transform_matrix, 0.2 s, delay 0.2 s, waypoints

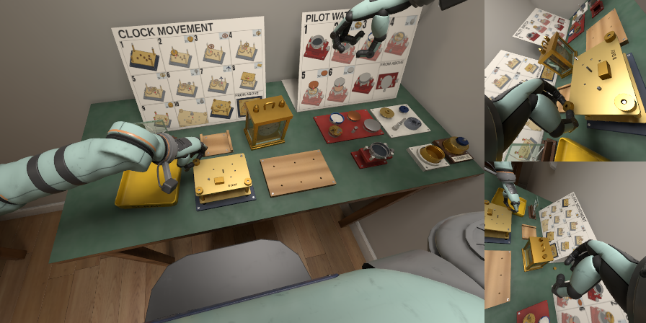R 452 -315 306, -8 0 -100, 73 68 -6, 12, tips 14 22 90, 14 56 92, 6 36 62. L 399 41 86, 7 0 -100, -62 78 -4, 6, tips 16 -25 91, 15 -50 92, 5 -37 53. Base. Head -12 53. Camera 113 -16 533, 50 -12 -86, -21 -98 2
right matrix: -0.680 0.729 -0.077 0.452 0.731 0.682 0.001 -0.315 0.053 -0.056 -0.997 0.306; gripper: 0.012; thumb: 0.014 0.022 0.090; index: 0.014 0.056 0.092; middle: 0.006 0.036 0.062
left matrix: -0.778 -0.624 0.068 0.399 -0.625 0.780 0.003 0.041 -0.055 -0.040 -0.998 0.086; gripper: 0.006; thumb: 0.016 -0.025 0.091; index: 0.015 -0.050 0.092; middle: 0.005 -0.037 0.053
base: 0.000 0.000 0.000
head: -0.208 0.931

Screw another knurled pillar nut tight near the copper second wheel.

right matrix: -0.678 0.730 -0.079 0.453 0.733 0.681 0.000 -0.315 0.054 -0.057 -0.997 0.306; gripper: 0.013
left matrix: -0.902 -0.427 0.066 0.400 -0.429 0.903 -0.012 0.039 -0.054 -0.039 -0.998 0.086; gripper: 0.000; thumb: 0.016 -0.031 0.088; index: 0.016 -0.044 0.089
